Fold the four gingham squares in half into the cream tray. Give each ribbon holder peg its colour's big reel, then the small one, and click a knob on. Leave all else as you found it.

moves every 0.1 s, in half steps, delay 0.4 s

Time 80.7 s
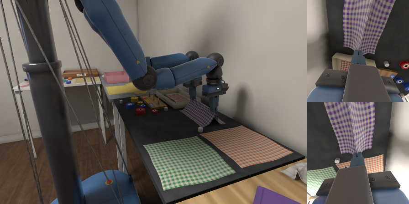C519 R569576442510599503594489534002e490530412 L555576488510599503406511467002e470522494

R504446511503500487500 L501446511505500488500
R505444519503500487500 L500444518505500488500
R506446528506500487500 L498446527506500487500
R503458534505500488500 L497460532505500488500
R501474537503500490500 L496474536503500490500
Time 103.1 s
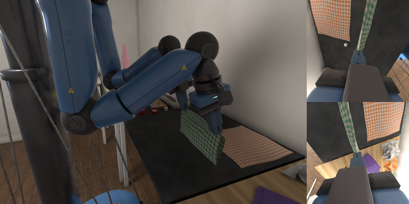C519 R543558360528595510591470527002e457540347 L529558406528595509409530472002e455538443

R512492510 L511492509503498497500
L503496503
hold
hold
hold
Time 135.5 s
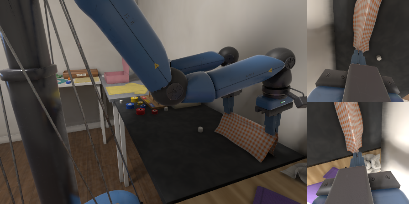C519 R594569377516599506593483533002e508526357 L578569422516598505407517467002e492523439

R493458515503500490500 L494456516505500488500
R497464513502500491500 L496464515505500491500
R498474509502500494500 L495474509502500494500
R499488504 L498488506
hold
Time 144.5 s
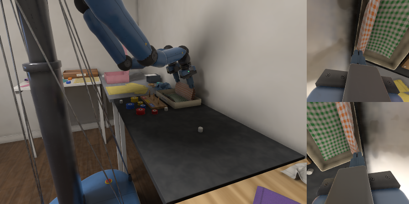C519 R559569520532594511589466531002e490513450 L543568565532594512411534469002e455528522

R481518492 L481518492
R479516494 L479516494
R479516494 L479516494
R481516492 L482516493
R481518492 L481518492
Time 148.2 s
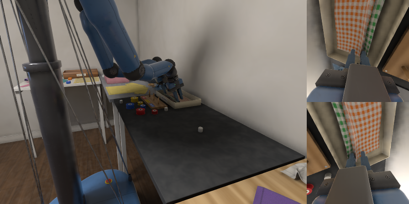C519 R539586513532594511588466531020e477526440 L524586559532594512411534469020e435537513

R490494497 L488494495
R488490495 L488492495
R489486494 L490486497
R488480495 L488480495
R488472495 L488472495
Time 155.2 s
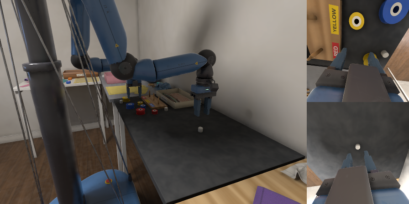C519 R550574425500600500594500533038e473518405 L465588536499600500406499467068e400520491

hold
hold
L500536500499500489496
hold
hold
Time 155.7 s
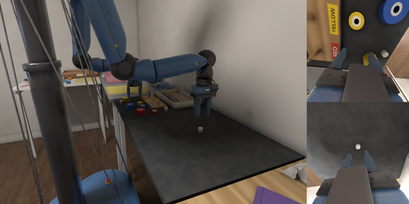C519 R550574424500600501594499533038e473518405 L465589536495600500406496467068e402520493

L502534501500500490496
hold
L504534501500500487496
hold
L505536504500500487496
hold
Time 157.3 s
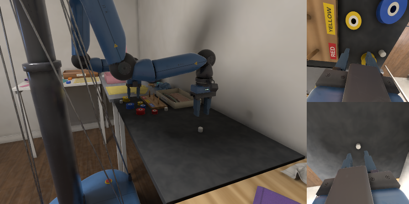C519 R550574424501600501594499533038e473518405 L464589535494600500406494467052e402520493

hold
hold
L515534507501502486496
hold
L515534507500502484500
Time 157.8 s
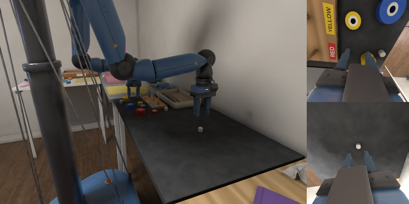C519 R549574424501600501594499533038e473518405 L464589535493600499406493467050e402520493

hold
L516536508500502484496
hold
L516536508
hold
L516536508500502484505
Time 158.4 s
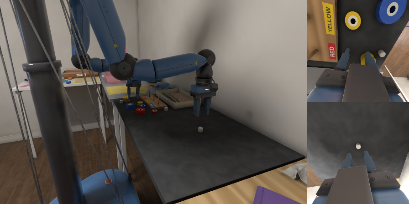C519 R550574424501600501594499533038e473518405 L463589535493600500406494466049e402520493

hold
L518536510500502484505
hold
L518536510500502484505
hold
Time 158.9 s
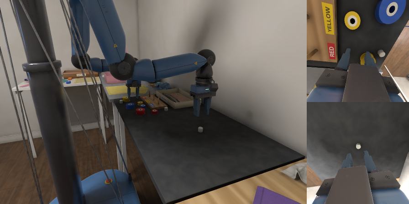C519 R549574424501600501594499533038e473518405 L463589535493600500406493466046e402520493

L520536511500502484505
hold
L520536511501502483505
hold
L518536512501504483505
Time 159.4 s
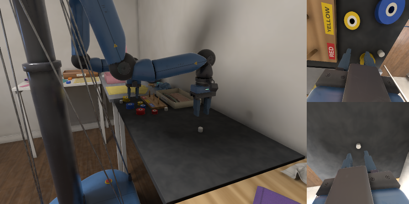C519 R549574424501600501594499533038e473518405 L463589535492600499406493466041e402520493

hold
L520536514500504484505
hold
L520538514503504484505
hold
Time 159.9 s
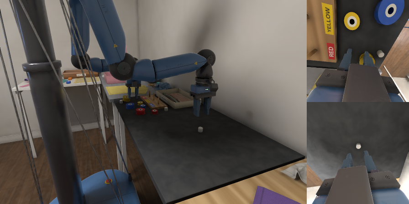C519 R549574424501600501594499533038e473518405 L463589534493600499406493465038e402520492

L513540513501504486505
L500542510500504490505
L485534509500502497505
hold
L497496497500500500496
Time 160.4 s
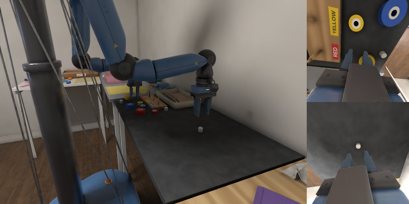C519 R550574424500600501594499533038e473518405 L467588535497600500406497466028e402520493

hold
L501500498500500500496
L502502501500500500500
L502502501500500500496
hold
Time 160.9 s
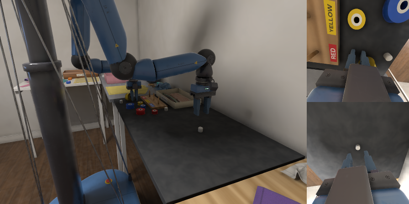C519 R550573426500600500594500533038e473519405 L465593536500600499406500467019e401520492

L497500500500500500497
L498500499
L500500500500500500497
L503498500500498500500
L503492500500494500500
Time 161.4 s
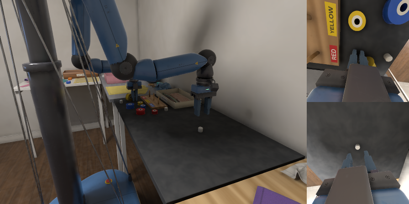C519 R550574425500600500594500533038e473518405 L466593536500600499406500467005e401520491

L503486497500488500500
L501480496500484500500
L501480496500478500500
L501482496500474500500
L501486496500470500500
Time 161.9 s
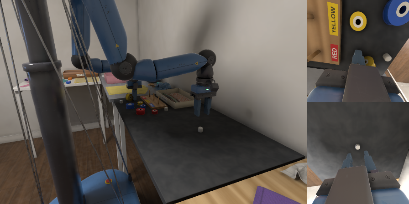C519 R550574425500600500594500533038e473518405 L466592536500600500407500464000e401520492

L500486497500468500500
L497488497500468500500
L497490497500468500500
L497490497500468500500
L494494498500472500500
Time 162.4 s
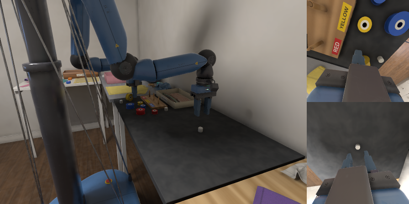C519 R550574425500600500594500533038e473518405 L466587535500600500418500442000e400520491

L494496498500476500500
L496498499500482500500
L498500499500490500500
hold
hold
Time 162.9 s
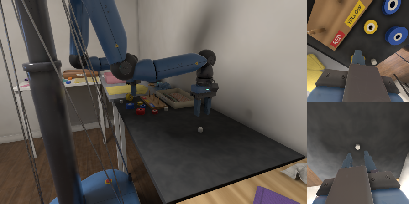C519 R550574425500600500594500533038e473518405 L465584534500600500438500421000e398520490

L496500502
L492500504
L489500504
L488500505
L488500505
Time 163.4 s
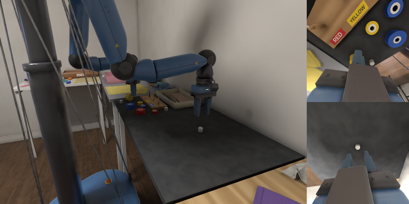C519 R550574425500600500594500533038e473518405 L465584534500600500444500417000e398519490

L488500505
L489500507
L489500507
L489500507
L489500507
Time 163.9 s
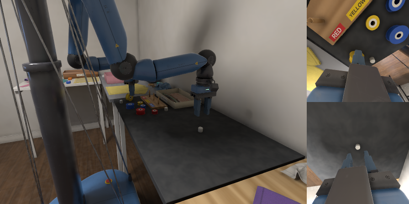C519 R550574425500600500594500533038e473518405 L461584535500600500444500417000e397519488

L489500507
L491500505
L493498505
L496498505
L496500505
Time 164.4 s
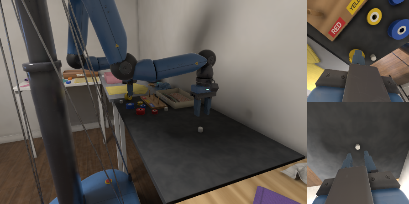C519 R550574425500600500594500533038e473518405 L459584537500600500444500417000e397519487

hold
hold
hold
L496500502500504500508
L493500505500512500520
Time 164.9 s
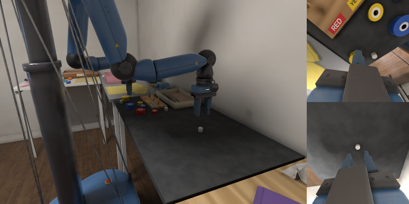C519 R550574425500600500594500533038e473518405 L457584539500600500444500417000e397519486

L492498506500518500500
L489498507500524500529
L488500508500526500500
L491500508500518500517
L495498503500508500500
L500498500
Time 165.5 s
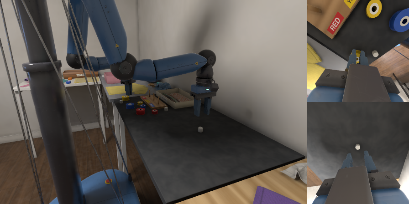C519 R550574425500600500594500533038e473518405 L456584539500600500437500422020e397519485

hold
hold
hold
R502500501
R506500502 L504500501 B498500500
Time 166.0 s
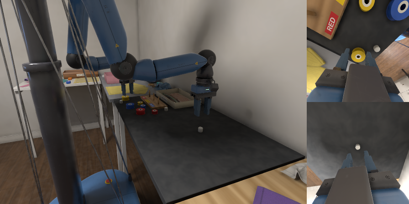C519 R550574425500600500594500533038e473518405 L454584541500600500427500432051e398518484

R510500503 L510500503 B495500500
R515498504 L515500504 B492501500
R516498506 L516500506 B489501500
R519498508 L519498508 B488500500
R522498508 L524498509 B487500500
R528498507 L528500507 B486500500
R529500508 L528500507 B485500500
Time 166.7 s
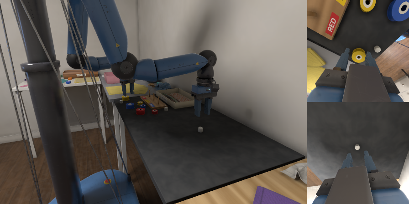C519 R551574425500600500594500533038e473518405 L455584541500600500427500432051e397519485

R528500510 L526500509 B486500500
R525498507 L525498510 B486501500
R522498508 L524500509 B487501500
R522500508 L522500508 B488500500
R518500507 L516500506 B491500500
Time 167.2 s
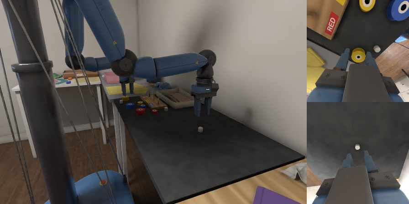C519 R550574425500600500594500533038e473515405 L454584541500600500427500432051e394520488

R515500504 L515500504 B493500500
R509500502 L510498503 B495500499
R506500502 L504500501
hold
hold
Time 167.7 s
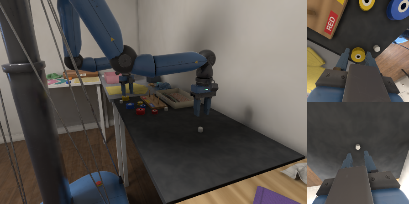C519 R550574425500600500594500533038e473512404 L453584541500600500427500431051e392521490

hold
hold
L500498500
hold
hold
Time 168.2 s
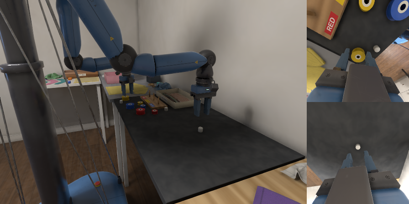C519 R550574425500600500594500533038e473512404 L454584541500600500427500432051e392521491

hold
L499500502500506500504
L495500503500512500513
L491500505500518500500
L486498507500524500522
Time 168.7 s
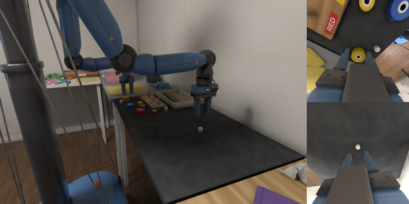C519 R550574425500600500594500533038e473512404 L454584541500600500427500432051e392521491

L486498507500528500500
L488500508500528500509
L488500508500526500500
L488500508500526500505
L489500507502520501500
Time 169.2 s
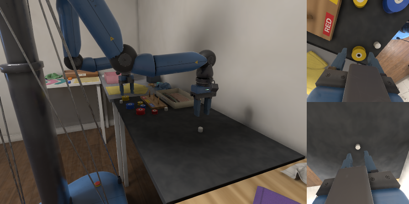C519 R550574425500600500594500533038e473512404 L452584542500600500418500442073e391521490

L493498505502514501500
hold
L500500500500502500500
hold
hold
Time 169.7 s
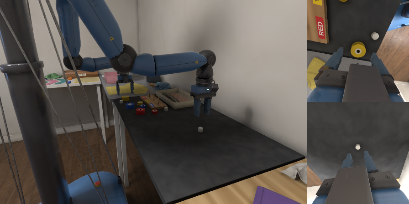C519 R550574425500600500594500533038e473512404 L449584544500600500407500464087e391521489

L500502500
L500506500
L499512502
L499514502
L498516499
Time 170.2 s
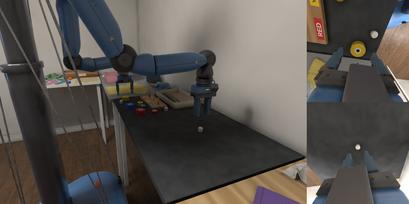C519 R550574425500600500594500533038e473512404 L449584544500600500406500467087e391521489

L500518500
L500520500
L500518500
L500516500
L498516499
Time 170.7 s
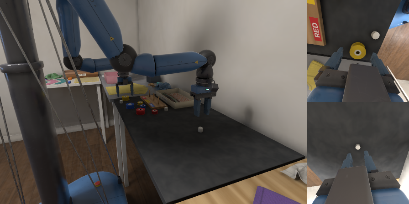C519 R550574425500600500594500533038e473512404 L449588544500600500406500467087e391521489

L500512500
L500508500
hold
hold
hold
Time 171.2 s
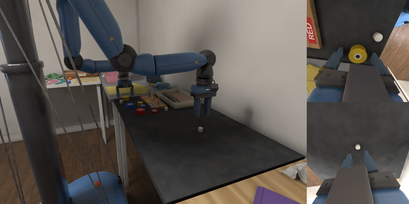C519 R550574425500600500594500533038e473512404 L449593544500600500406499467087e392521490

L500500500500500500495
hold
L500500500500500500495
hold
L500500500500500500495
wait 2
L498498499500500500495
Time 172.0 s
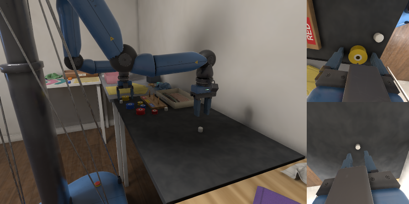C519 R550574425500600500594500533038e473512404 L449594544500600500406500467082e392521490

L498498499500500500495
L500500500500500500495
L500500500500500500495
L500500500501500498495
L500500500500500500495
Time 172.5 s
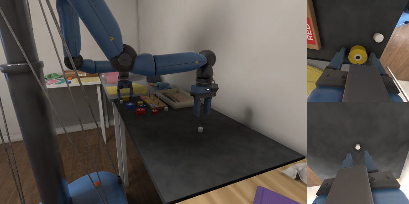C519 R550574425500600500594500533038e473512404 L449593544500600500406499467072e392521490

L500500500500500500495
L500498500500500500495
L500498500500500500495
L500500500500500500495
L500500500500500500495
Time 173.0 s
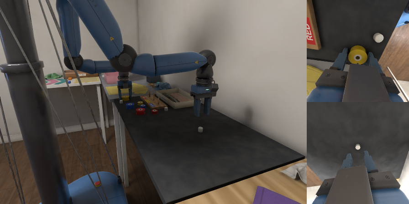C519 R550574425500600500594500533038e473512404 L449594544500600500406500467060e392521490

L500500500500500500495
hold
L500500500500500500495
L499500502500500500504
hold
L500500500
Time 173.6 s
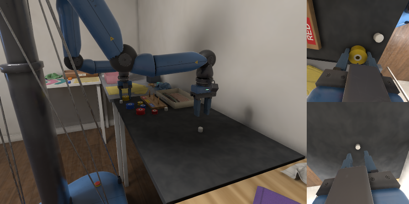C519 R550574425500600500594500533038e473512404 L449594544500600500406500467050e392521490

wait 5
L501500498
hold
hold
hold
L500492500
L500484500
L502476501
L506470502
L513464500
L522462495
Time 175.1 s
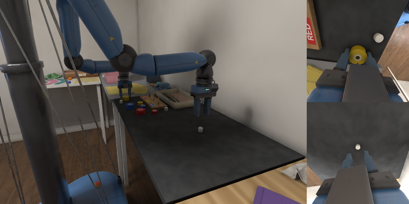C519 R550574425500600500594500533038e473512404 L449593544500600500406500467050e392521490

L536460488
L549458481
L557464477
L560472477
L559482479
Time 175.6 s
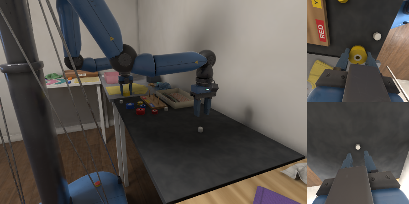C519 R550574425500600500594500533038e473512404 L452584544500600500406500467050e392521491

L558492480
L555498480
L554498482
L555498483
L556498482
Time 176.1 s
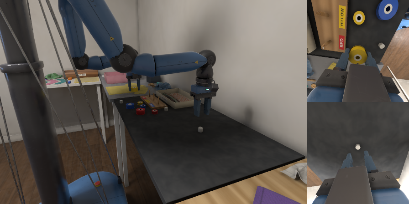C519 R550574425500600500594500533038e473512404 L467576538499600500406500467050e399521496

L556498482
L555498483
L552498483
L550498484
L540500489
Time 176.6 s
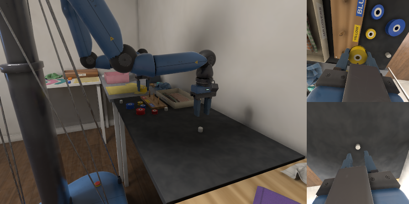C519 R550574425500600500594500533038e473512404 L483575533499600500406499467050e410520501

L529500493
L514498496
L504498498
hold
hold
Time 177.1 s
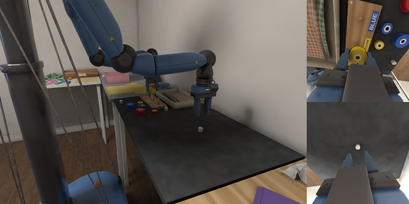C519 R550574425500600500594500533038e473512404 L497575529499600500406499467050e421518503

L498500499
L498502499
L497504500
L497506500
L500508500
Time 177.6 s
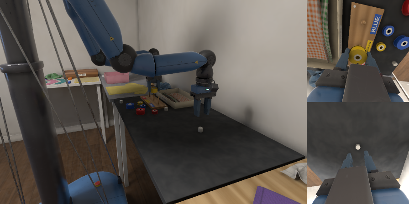C519 R550574425500600500594500533038e473512404 L499575528500600500406500467050e423517503

L500510500
L500508500
L500508500
L500510500
L500512500
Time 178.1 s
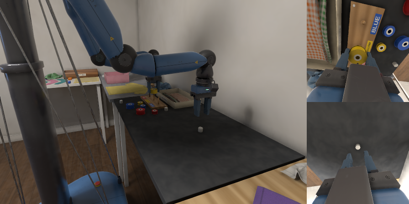C519 R550574425500600500594500533038e473512404 L499577528500600500406500467050e423518503

L500512500
L500510500
L498508499
L498506499
hold
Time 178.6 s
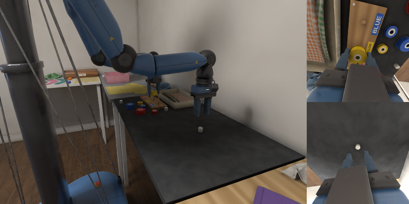C519 R550574425500600500594500533038e473512404 L499580528500600500406500467050e423518503

hold
hold
L500504500
L500510500
L500514500
L500518500
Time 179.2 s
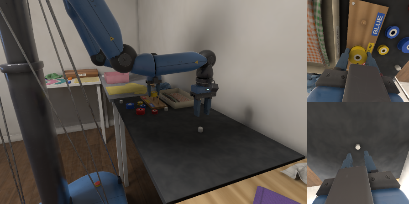C519 R550574425500600500594500533038e473512404 L499582528500600500406500467050e423518503

L500520500
L499518502
L500514500
L500512500
L500510500
